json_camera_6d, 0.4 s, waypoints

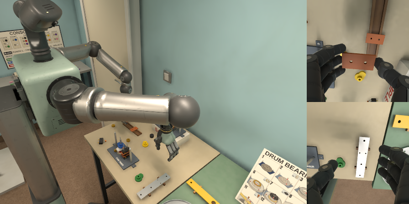R 61 260 1003, 0 85 53, 74 36 -56, 73, tips 0 -46 145, 23 45 147, 0 44 147, -23 45 146. L -176 119 1328, -2 86 52, 75 -33 57, 54, tips 0 38 145, 23 -29 146, 0 -34 146, -23 -30 146. Base. Camera 939, 0 -85 -53
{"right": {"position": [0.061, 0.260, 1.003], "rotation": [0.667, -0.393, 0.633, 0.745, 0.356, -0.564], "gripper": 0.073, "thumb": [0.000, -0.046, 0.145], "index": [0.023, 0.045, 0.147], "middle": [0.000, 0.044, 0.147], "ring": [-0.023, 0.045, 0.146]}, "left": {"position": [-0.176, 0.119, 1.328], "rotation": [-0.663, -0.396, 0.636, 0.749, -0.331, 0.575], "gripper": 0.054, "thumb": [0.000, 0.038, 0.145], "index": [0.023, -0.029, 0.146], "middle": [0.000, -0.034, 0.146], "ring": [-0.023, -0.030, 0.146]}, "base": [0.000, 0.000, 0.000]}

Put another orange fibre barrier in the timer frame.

{"right": {"position": [0.061, 0.261, 1.003], "rotation": [0.667, -0.393, 0.633, 0.745, 0.357, -0.564], "gripper": 0.073, "thumb": [0.000, -0.046, 0.145], "index": [0.023, 0.045, 0.147], "middle": [0.000, 0.045, 0.147], "ring": [-0.023, 0.045, 0.146]}, "left": {"position": [-0.171, 0.180, 1.177], "rotation": [-0.637, -0.410, 0.653, 0.771, -0.308, 0.558], "gripper": 0.039, "thumb": [0.000, 0.033, 0.144], "index": [0.023, -0.029, 0.146], "middle": [0.000, -0.029, 0.146], "ring": [-0.023, -0.030, 0.146]}, "base": [0.000, 0.000, 0.000]}
